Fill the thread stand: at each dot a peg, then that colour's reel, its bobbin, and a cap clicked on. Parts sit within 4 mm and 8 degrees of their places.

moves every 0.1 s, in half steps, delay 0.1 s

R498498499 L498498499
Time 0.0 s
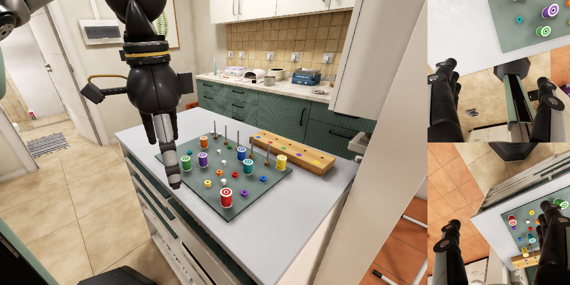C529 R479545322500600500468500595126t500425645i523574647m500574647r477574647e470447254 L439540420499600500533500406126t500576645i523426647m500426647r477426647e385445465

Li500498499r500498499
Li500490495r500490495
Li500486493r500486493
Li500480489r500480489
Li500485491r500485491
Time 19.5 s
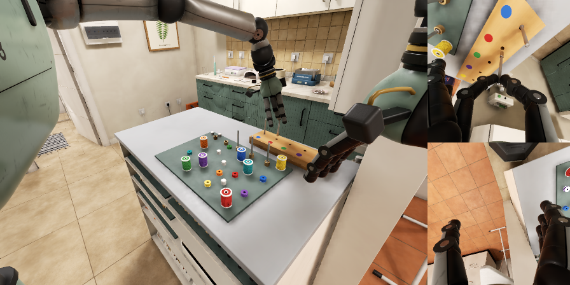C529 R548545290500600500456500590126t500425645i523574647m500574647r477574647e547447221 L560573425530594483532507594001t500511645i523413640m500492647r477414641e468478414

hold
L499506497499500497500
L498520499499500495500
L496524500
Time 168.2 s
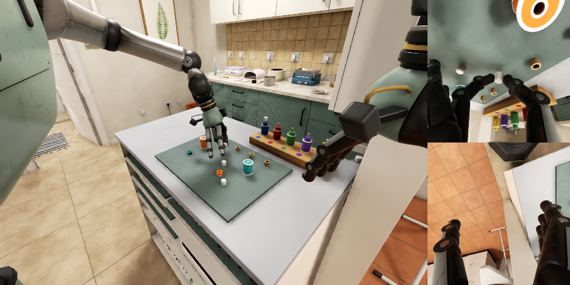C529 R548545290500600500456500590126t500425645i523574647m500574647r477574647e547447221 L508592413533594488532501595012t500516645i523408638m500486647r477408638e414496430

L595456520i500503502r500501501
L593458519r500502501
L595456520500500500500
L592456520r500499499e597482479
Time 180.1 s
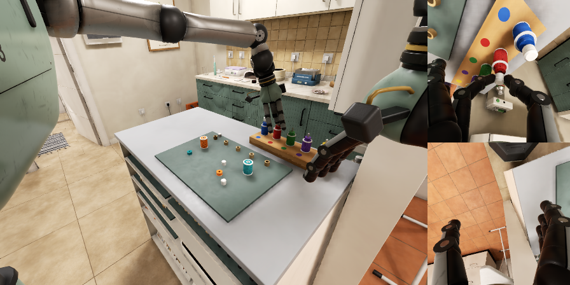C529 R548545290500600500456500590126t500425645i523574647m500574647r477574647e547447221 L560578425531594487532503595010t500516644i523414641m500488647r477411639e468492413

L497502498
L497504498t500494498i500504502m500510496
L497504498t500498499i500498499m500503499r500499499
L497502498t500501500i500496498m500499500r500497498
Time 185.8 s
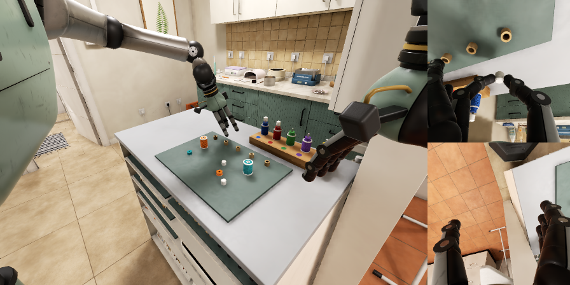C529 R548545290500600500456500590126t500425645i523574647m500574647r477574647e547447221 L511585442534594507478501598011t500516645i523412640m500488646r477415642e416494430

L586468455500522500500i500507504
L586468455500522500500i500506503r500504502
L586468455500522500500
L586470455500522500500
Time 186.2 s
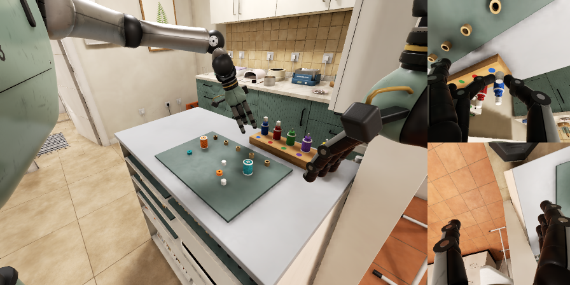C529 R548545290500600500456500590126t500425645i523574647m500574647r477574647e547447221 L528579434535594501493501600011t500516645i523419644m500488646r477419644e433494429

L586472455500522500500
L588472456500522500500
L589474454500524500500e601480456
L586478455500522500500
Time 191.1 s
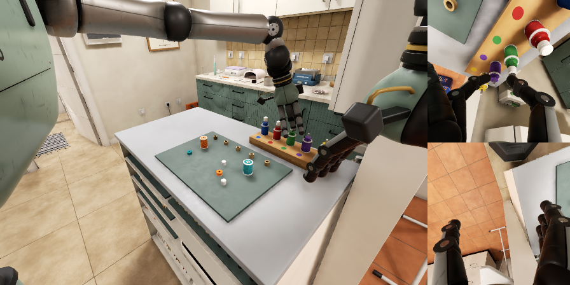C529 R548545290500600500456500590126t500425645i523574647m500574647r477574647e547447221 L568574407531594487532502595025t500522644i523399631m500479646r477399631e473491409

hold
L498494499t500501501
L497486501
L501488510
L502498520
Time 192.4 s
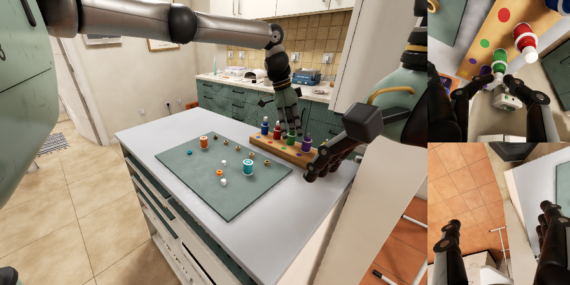C529 R548545290500600500456500590126t500425645i523574647m500574647r477574647e547447221 L569579413531594487532503595014t500516645i523400631m500485647r477400631e476493406

Lt500497498i500498498m500506497r500498498
L497498498t500494497i500501501m500511496r500501501
L497494498t500491496i500505504m500513494r500505504
L497490498i500507505m500512495r500507505
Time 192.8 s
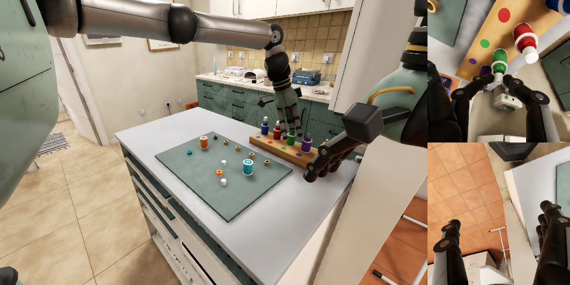C529 R548545290500600500456500590126t500425645i523574647m500574647r477574647e547447221 L569579413531594487532503595011t500515645i523401633m500486646r477401633e476493406

L497490498i500507505m500512495r500507505
Li500507505r500507505
Li500507504r500507504
Li500507504r500507504
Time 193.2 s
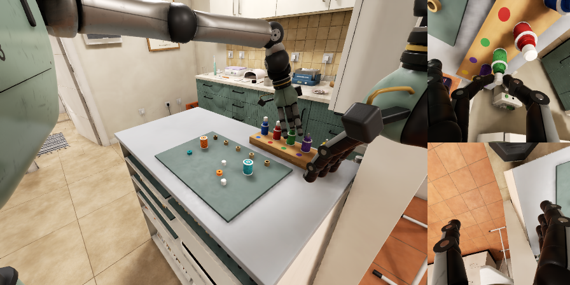C529 R548545290500600500456500590126t500425645i523574647m500574647r477574647e547447221 L569578413531594487532503595011t500515645i523409639m500486646r477409639e476492406

hold
L497502498i500506503r500506503
L497504498t500494498i500504502m500509497r500504502
L497504498t500498499i500501500m500503499r500501500
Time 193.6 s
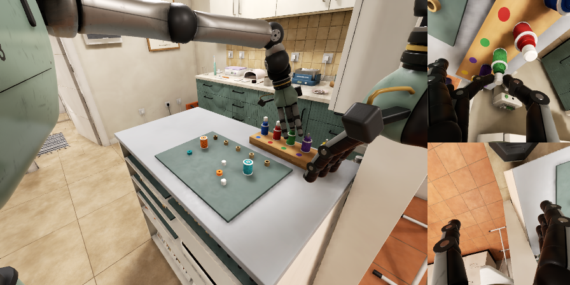C529 R548545290500600500456500590126t500425645i523574647m500574647r477574647e547447221 L570578413531594487532503595011t500515645i523416642m500486646r477416642e476492406

L497502498t500501500i500497498m500499500r500497498
Li500496498r500496498
Lt500501500
Lt500501500m500499500
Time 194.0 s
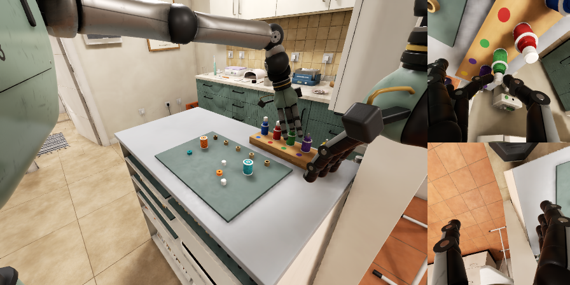C529 R548545290500600500456500590126t500425645i523574647m500574647r477574647e547447221 L570579413531594487532503595014t500516645i523415641m500484646r477415641e477493406

Lt500503500m500497500
Lt500507500i500495497m500494500r500495497
L497494498t500506500i500489493m500495500r500489493
L497480498i500488491m500497500r500488491
L490470497500502500500i500489492r500489492
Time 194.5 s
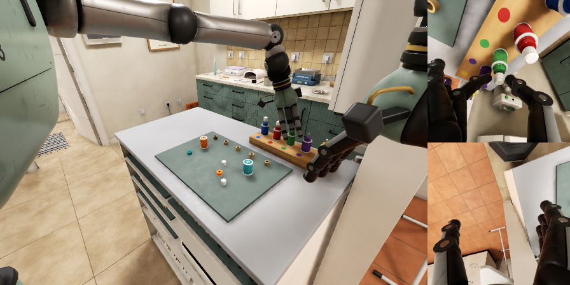C529 R548545290500600500456500590126t500425645i523574647m500574647r477574647e547447221 L569579413531594487532503595021t500520645i523412640m500481646r477412640e476493406

L469470489500504500500i500493494r500493494
L445480483501506498500
L422500476501506498500i500499499r500499499
L406516471500506500500
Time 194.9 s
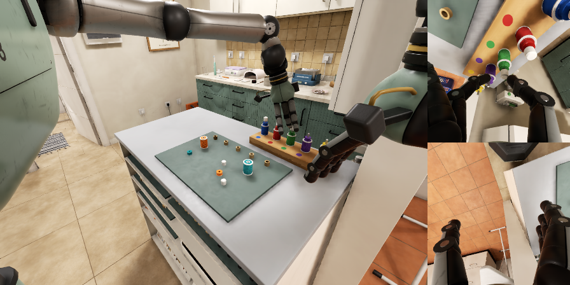C529 R548545290500600500456500590126t500425645i523574647m500574647r477574647e547447221 L564573411531594487534502594026t500523645i523400631m500479646r477400631e469491413

L402526469500506500500e418516543
L405528469498508499500i500496496r500496496e422512536
L406530467498508499500
L406530467500506500500
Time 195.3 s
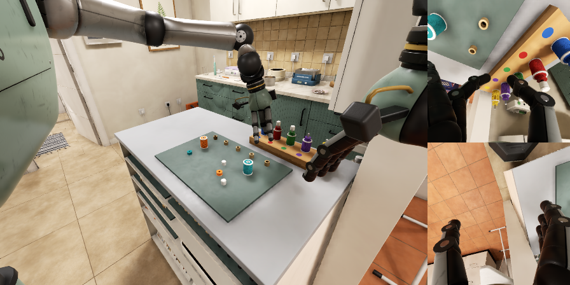C529 R548545290500600500456500590126t500425645i523574647m500574647r477574647e547447221 L546577406531594486538501593026t500523645i523400632m500479646r477400632e450494424

L403532468500506500500i500497498r500496496
L405532469500506500500r500496496
L407532470500506500500i500497497
L411532470498508499500
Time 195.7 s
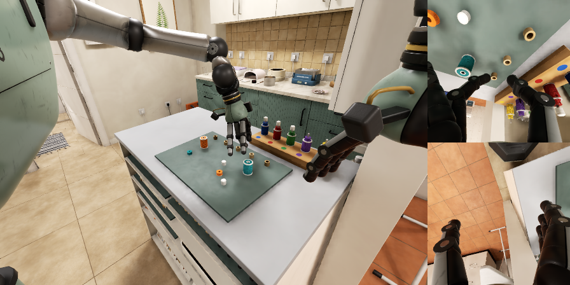C529 R548545290500600500456500590126t500425645i523574647m500574647r477574647e547447221 L526584399531594485542501591026t500523645i523399631m500479646r477400632e432497428

L423532474498508499500i500499499
L438530479500506500500
L458526485
L475520491500502500500
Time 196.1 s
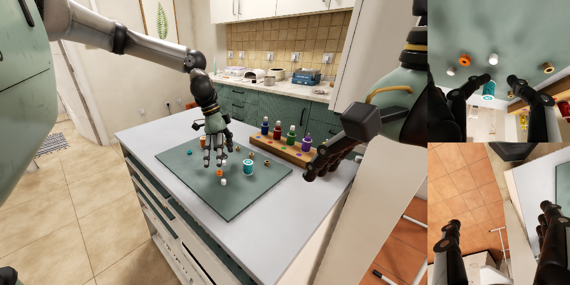C529 R548545290500600500456500590126t500425645i523574647m500574647r477574647e547447221 L506592393530594483547500588026t500523645i523397629m500479646r477400632e419499430

L491510495
hold
hold
L498508499
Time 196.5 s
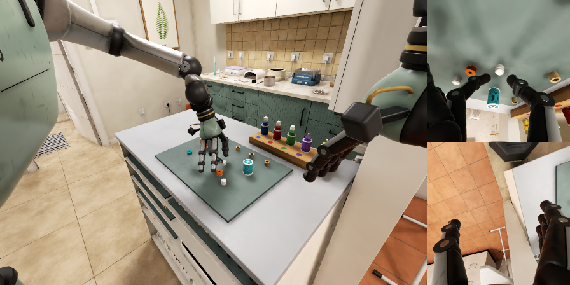C529 R548545290500600500456500590126t500425645i523574647m500574647r477574647e547447221 L503595392530594483548501588026t500523645i523397629m500479646r477400632e417499429

L500518500t500498500m500501500r500497497e512502500
L501520498t500495500m500505500
L501514498
L499510497t500495500m500505500r500497497
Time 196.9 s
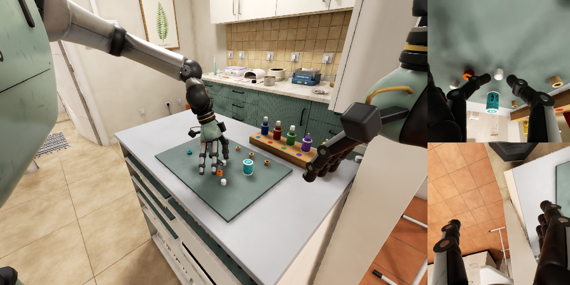C529 R548545290500600500456500590126t500425645i523574647m500574647r477574647e547447221 L504598393530594483548501588025t500522645i523397629m500479646r477400632e418500429

L498504499t500495500m500505500
Lt500495500m500505500
Lt500495500m500505500
Lt500498499m500503499
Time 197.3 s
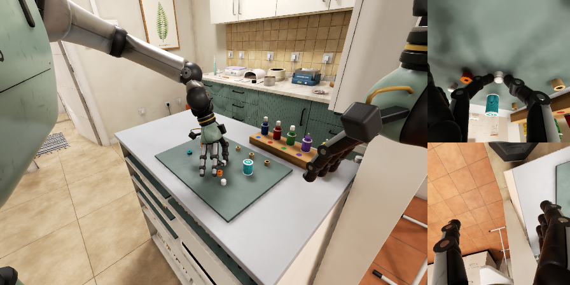C529 R548545290500600500456500590126t500425645i523574647m500574647r477574647e547447221 L504600393530594483548500588013t500516645i523397629m500485647r477401633e419500429

Lt500495498i500503503m500508497r500498498
L499500497t500492496i500506505m500512494r500502501
L501486498m500513494r500505504
L506472497t500491497i500506505m500513495r500505504
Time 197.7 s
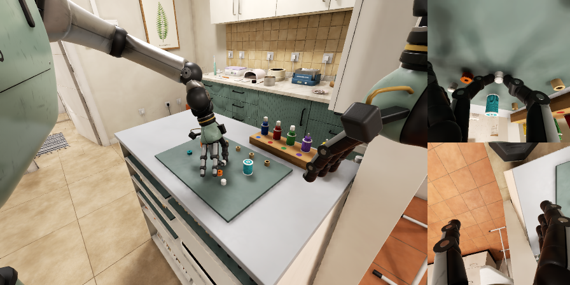C529 R548545290500600500456500590126t500425645i523574647m500574647r477574647e547447221 L504600393530594483548501588011t500515645i523401632m500487646r477404635e419500429

L531464502500498500500t500494498i500506505m500509497r500504503
L560464504500494500500t500496499i500507505m500505498r500501500
L583464508499494502500i500505503m500506498r500499499
L596462509499494502500i500501500r500497498
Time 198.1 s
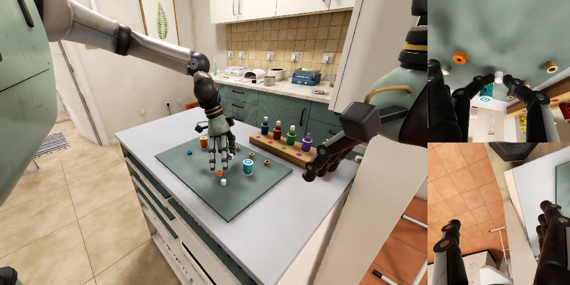C529 R548545290500600500456500590126t500425645i523574647m500574647r477574647e547447221 L513593393530594484546501589012t500516645i523408638m500486646r477410639e423499429

L600462511500494500500i500502501r500501500
L602462510500494500500i500503502r500501501
L599462508500492500500r500501500e593486475
L598462510500492500500i500502501r500501500
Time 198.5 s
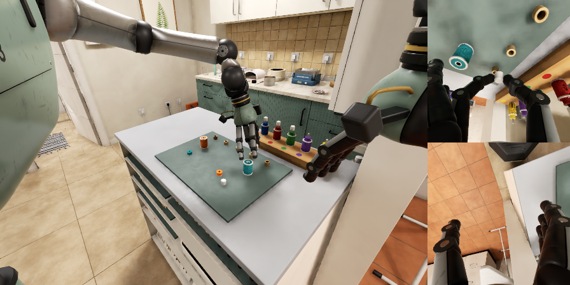C529 R548545290500600500456500590126t500425645i523574647m500574647r477574647e547447221 L535585396530594484542502591012t500516645i523411639m500486646r477408638e441499426

L600462511500494500500r500498498
L600464511500494500500
L600466511501494498500
L598466510501494498500
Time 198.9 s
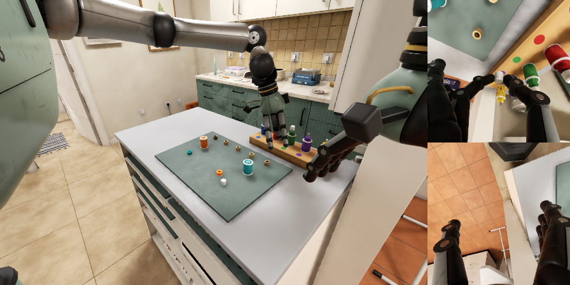C529 R548545290500600500456500590126t500425645i523574647m500574647r477574647e547447221 L557578398531594485537503593012t500516645i523412640m500486646r477411640e460495418

L586472507500494500500t500495498m500508497r500495496
L574478508500494500500t500494498i500502501m500509497r500496497
L553488507503494499500t500493497i500505503m500510496r500498498
L532496504t500496499i500504502m500506498r500497498
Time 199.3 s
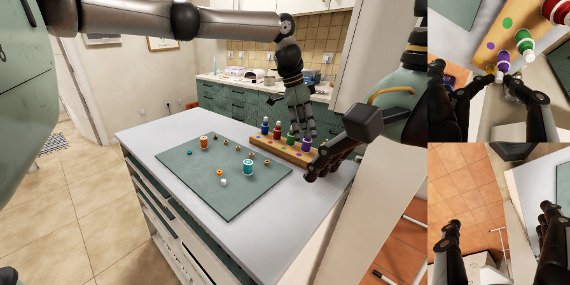C529 R548545290500600500456500590126t500425645i523574647m500574647r477574647e547447221 L574573400531594485534504594011t500516645i523413640m500486646r477411640e479491404

L512500502i500501501r500496497
Li500498499
Li500497498r500495496
hold
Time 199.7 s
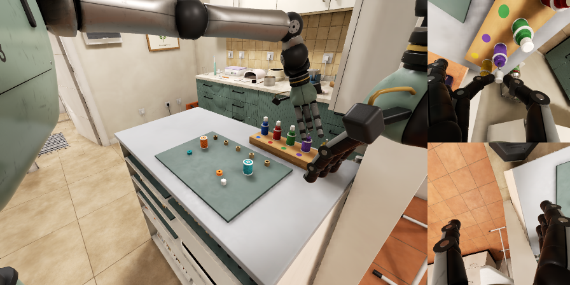C529 R548545290500600500456500590126t500425645i523574647m500574647r477574647e547447221 L579573401532594487532502595012t500516645i523415641m500486646r477411640e484490398

L497498498
hold
L497502498
L497512498
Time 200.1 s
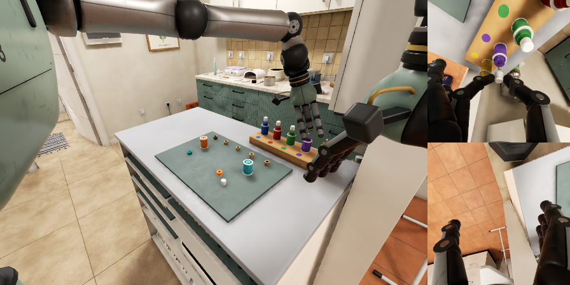C529 R548545290500600500456500590126t500425645i523574647m500574647r477574647e547447221 L579573401532594487532502595012t500516645i523413640m500486646r477411640e484490398

L497516498
L497516498
L495512497
L493512496
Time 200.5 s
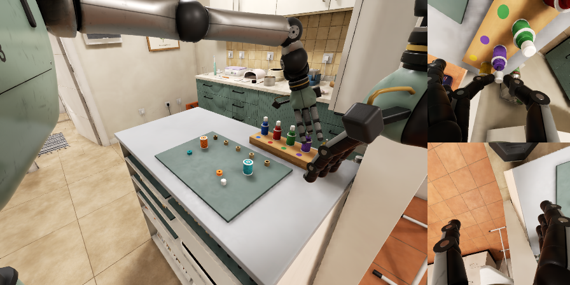C529 R548545290500600500456500590126t500425645i523574647m500574647r477574647e547447221 L580576401532594487532502595012t500516645i523413640m500486646r477411640e485492397

L494508499t500498499i500499500m500503499r500497498
L496504500t500499500i500501500m500501500r500499500
Lt500501500i500501500m500499500
Lt500501500i500501500
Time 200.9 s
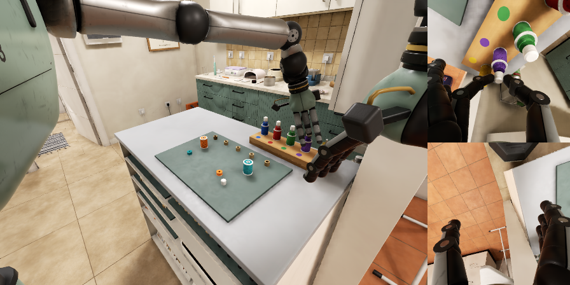C529 R548545290500600500456500590126t500425645i523574647m500574647r477574647e547447221 L579578401532594487532502595012t500516645i523413640m500486647r477410640e485493396

Lt500502500i500499500m500499500r500501500
Lt500502500m500499500r500500501
Lt500505500i500499499m500495500r500499499
Lt500505500i500492495m500495500r500493495
Li500490493r500491493
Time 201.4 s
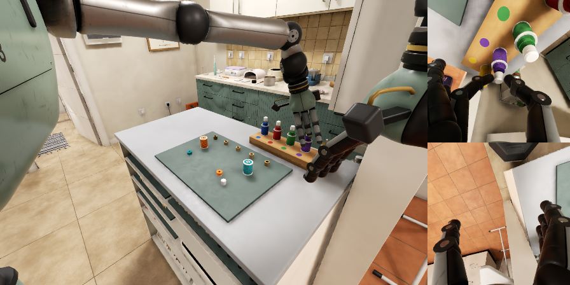C529 R548545290500600500456500590126t500425645i523574647m500574647r477574647e547447221 L579578401532594487532502595017t500519645i523413640m500484647r477410639e485493396

L494496499i500488492
Li500492494m500499500r500494495
Li500494495r500496497
Lr500496497
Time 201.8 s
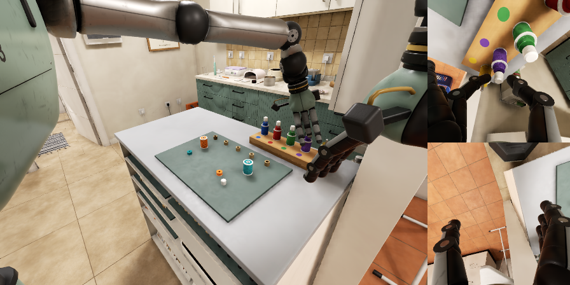C529 R548545290500600500456500590126t500425645i523574647m500574647r477574647e547447221 L579578401532594487532502595025t500522645i523401632m500480647r477404635e485493397

hold
L495496497r500496496
L495488497r500496496
L495478497
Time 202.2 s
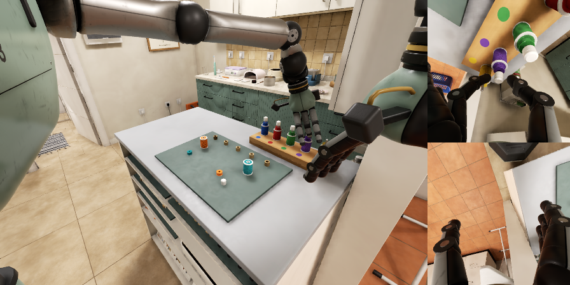C529 R548545290500600500456500590126t500425645i523574647m500574647r477574647e547447221 L579578400532594487532502595025t500523645i523398629m500479647r477401632e484493397

L494474487
L490480478
L486490471499500502500
L487496474
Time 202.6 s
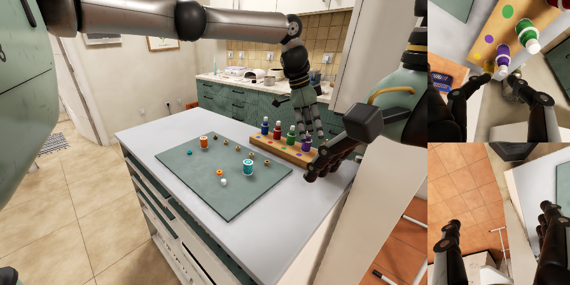C529 R548545290500600500456500590126t500425645i523574647m500574647r477574647e547447221 L578574398532594487532502595025t500523645i523398629m500479647r477398629e483491399

L491500483
L494504494
L497504498
L496504500
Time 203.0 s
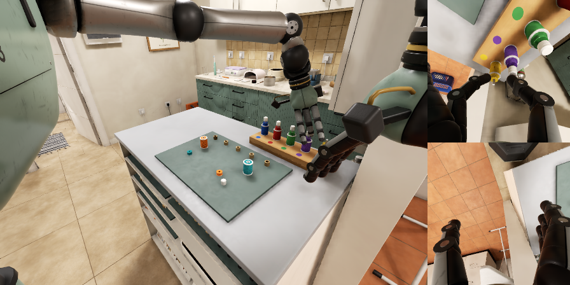C529 R548545290500600500456500590126t500425645i523574647m500574647r477574647e547447221 L577574395531594487532503595025t500522645i523398629m500479647r477398629e482492400

L496504500
Lt500501500
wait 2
L497496498t500502500
L497488501
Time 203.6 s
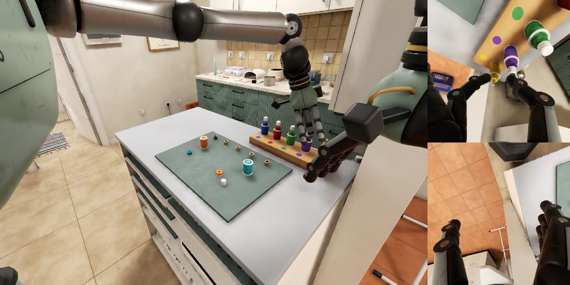C529 R548545290500600500456500590126t500425645i523574647m500574647r477574647e547447221 L577574395531594487532502595024t500522645i523398629m500479647r477398629e482492400

L500490512
L502498520
L502512524t500499500
L503522523m500503500
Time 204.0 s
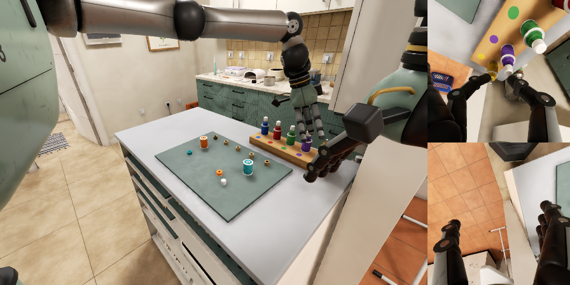C529 R548545290500600500456500590126t500425645i523574647m500574647r477574647e547447221 L578573397531594487532503595026t500523645i523398629m500479647r477398629e483491399

L501524514t500495500m500506500
L498518503
L496508500t500496500m500506499
L494502499t500496500m500506499
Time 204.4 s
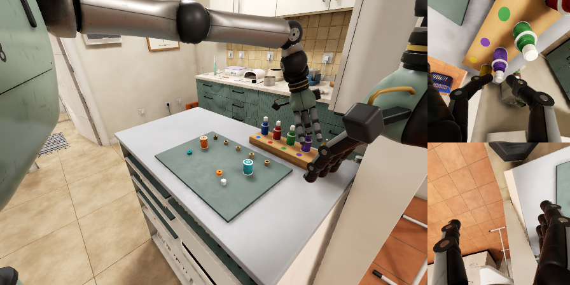C529 R548545290500600500456500590126t500425645i523574647m500574647r477574647e547447221 L579578400531594487532503595019t500520645i523398629m500484647r477398629e485493396

L495500497t500496500m500505500
Lt500498500m500502500
Lt500498499i500500501m500504498r500501501
L496498500t500495498i500503503m500509496r500504503
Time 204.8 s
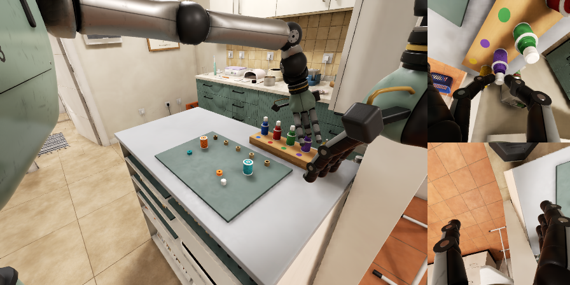C529 R548545290500600500456500590126t500425645i523574647m500574647r477574647e547447221 L579579400531594487532503595013t500517645i523398629m500487647r477398629e485493396

L496494500t500492497i500506505m500513494r500506505
L496490500i500506505m500512495r500506505
Lt500492497i500506505r500506505
L495494497i500506505r500506505
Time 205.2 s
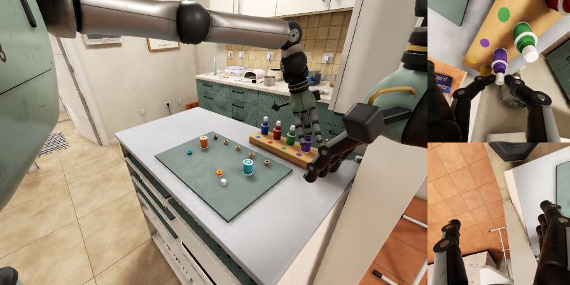C529 R548545290500600500456500590126t500425645i523574647m500574647r477574647e547447221 L579578401531594487532503595011t500517645i523401632m500488646r477402632e485493396

Li500507505r500507505
Li500507505r500507504
L494500499i500506504r500507504
L494504499i500506503r500507504
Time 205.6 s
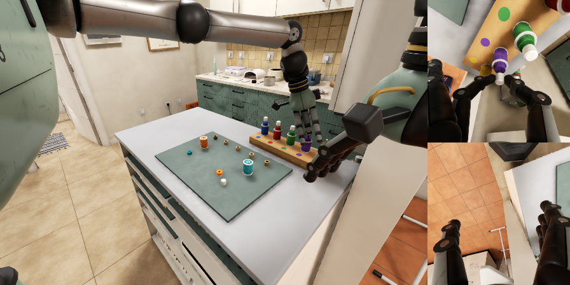C529 R548545290500600500456500590126t500425645i523574647m500574647r477574647e547447221 L579578401531594487532503595011t500517644i523409639m500488646r477410639e485493396

L496506500t500494498i500503502m500509497
L497504498t500498499i500499499m500503499r500499500
Lt500501500i500496498m500499500r500496498
hold
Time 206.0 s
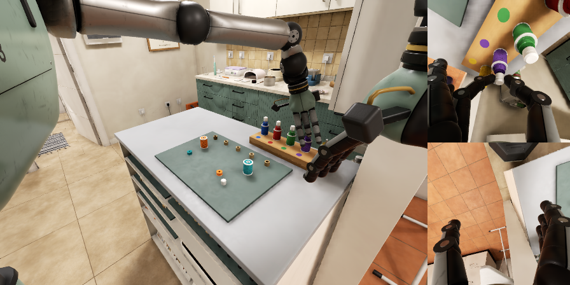C529 R548545290500600500456500590126t500425645i523574647m500574647r477574647e547447221 L579579401531594487532503595011t500517644i523414641m500488646r477416642e485493396

Lt500501500
Lt500501500m500499500r500499499
Lt500503500m500497500
Lt500506500i500496497m500493500r500495497
Lt500505500i500492494r500490493
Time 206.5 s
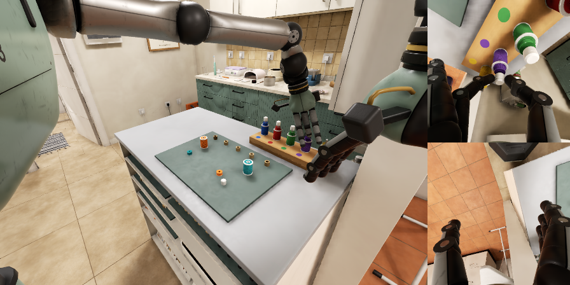C529 R548545290500600500456500590126t500425645i523574647m500574647r477574647e547447221 L579579401531594487532503595016t500519645i523410640m500486646r477412640e485493396

Lt500503500i500491493r500489492
Lt500500501i500493494r500491493
Lt500499500i500494495r500494495
Li500495496
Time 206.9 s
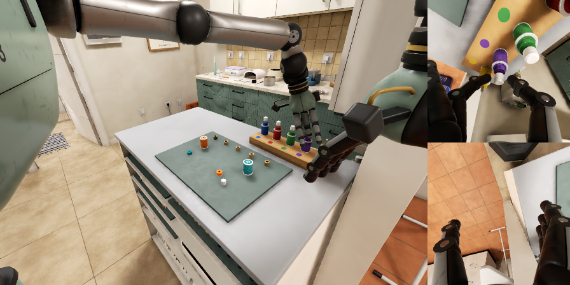C529 R548545290500600500456500590126t500425645i523574647m500574647r477574647e547447221 L579579401531594487532503595026t500523645i523403634m500480646r477403633e485493396

Lr500498498
hold
L494496499
L494484499
L495472497
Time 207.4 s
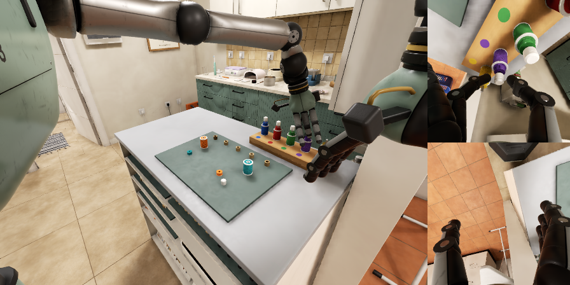C529 R548545290500600500456500590126t500425645i523574647m500574647r477574647e547447221 L579579401531594487532503595025t500522645i523398630m500479646r477398629e485493396

L493472489
L490478478
L488488472
L487496474
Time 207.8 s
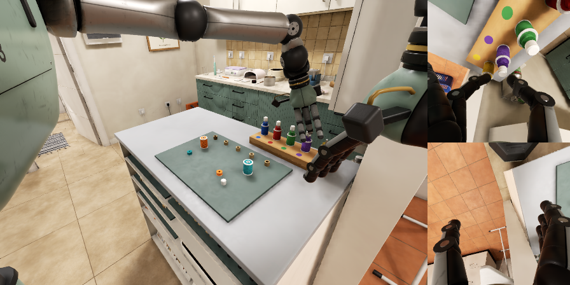C529 R548545290500600500456500590126t500425645i523574647m500574647r477574647e547447221 L578574398531594487532503595025t500522645i523398630m500479646r477398629e483491399

L489502482
L494502494
L497504498
L497506498
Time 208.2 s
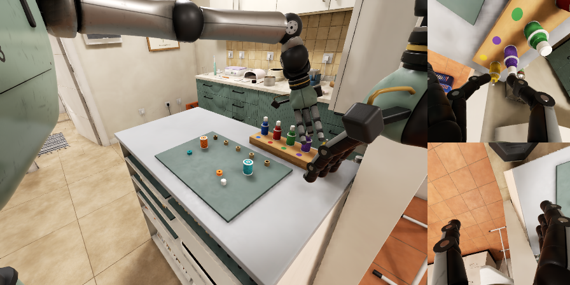C529 R548545290500600500456500590126t500425645i523574647m500574647r477574647e547447221 L577574395531594487532503595025t500522645i523398630m500479646r477398629e482492401

L497506498t500501500
hold
Lt500502501
hold
